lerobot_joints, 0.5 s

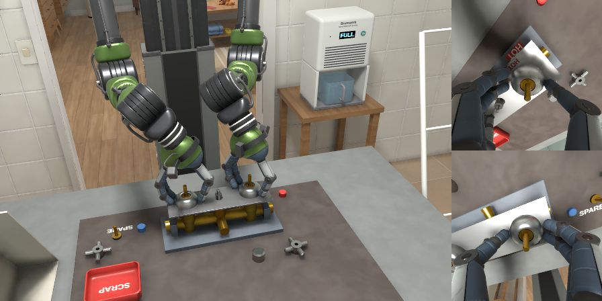R joints -9 16 90 35 -87 120, 575 -77 118, -1 -1 -100, -28 -96 1, 52, tips 0 -36 145, 12 34 147, -12 33 147. L joints -24 17 90 -35 -87 -120, 576 72 117, -2 -1 -100, 76 65 -2, 54, tips 0 37 145, 12 -35 147, -12 -35 146. Torso joints 790. Base. Camera 1346 -131 693, -84 17 -51, 22 98 -4
{"right_j1.pos": -9.3, "right_j2.pos": 16.3, "right_j3.pos": 90.1, "right_j4.pos": 35.2, "right_j5.pos": -87.5, "right_j6.pos": 120.0, "right_grip.pos": 41, "right_thumb_x.pos": 0.0, "right_thumb_y.pos": -35.7, "right_thumb_z.pos": 145.2, "right_index_x.pos": 11.5, "right_index_y.pos": 33.8, "right_index_z.pos": 146.6, "right_middle_x.pos": -11.5, "right_middle_y.pos": 33.1, "right_middle_z.pos": 146.5, "left_j1.pos": -23.6, "left_j2.pos": 16.6, "left_j3.pos": 89.5, "left_j4.pos": -34.7, "left_j5.pos": -87.4, "left_j6.pos": -120.3, "left_grip.pos": 43, "left_thumb_x.pos": 0.0, "left_thumb_y.pos": 36.5, "left_thumb_z.pos": 145.1, "left_index_x.pos": 11.5, "left_index_y.pos": -35.0, "left_index_z.pos": 146.5, "left_middle_x.pos": -11.5, "left_middle_y.pos": -34.6, "left_middle_z.pos": 146.2, "t1.pos": 790.3, "forward.pos": 0.0, "left.pos": 0.0, "turn_left.pos": 0.0}

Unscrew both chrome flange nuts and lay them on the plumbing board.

{"right_j1.pos": -14.8, "right_j2.pos": 10.7, "right_j3.pos": 97.4, "right_j4.pos": 7.8, "right_j5.pos": -68.5, "right_j6.pos": 168.0, "right_grip.pos": 34, "right_thumb_x.pos": 0.0, "right_thumb_y.pos": -31.8, "right_thumb_z.pos": 145.2, "right_index_x.pos": 11.5, "right_index_y.pos": 30.1, "right_index_z.pos": 146.6, "right_middle_x.pos": -11.5, "right_middle_y.pos": 29.4, "right_middle_z.pos": 146.5, "left_j1.pos": -18.2, "left_j2.pos": 11.0, "left_j3.pos": 97.2, "left_j4.pos": -7.6, "left_j5.pos": -68.6, "left_j6.pos": -168.3, "left_grip.pos": 34, "left_thumb_x.pos": 0.0, "left_thumb_y.pos": 31.6, "left_thumb_z.pos": 145.6, "left_index_x.pos": 11.5, "left_index_y.pos": -30.2, "left_index_z.pos": 146.5, "left_middle_x.pos": -11.5, "left_middle_y.pos": -29.9, "left_middle_z.pos": 146.2, "t1.pos": 790.4, "forward.pos": 0.0, "left.pos": 0.0, "turn_left.pos": 0.0}
